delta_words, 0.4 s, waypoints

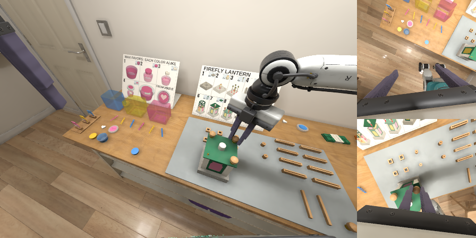R 214 368 258, 0 100 0, 68 0 -74, 24. L -300 139 169, 0 100 0, 98 0 22, 128. Base. Camera 543, 0 72 70, 100 0 0

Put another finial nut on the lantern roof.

R down 4 cw 3 close 10 L right 0 B500500500
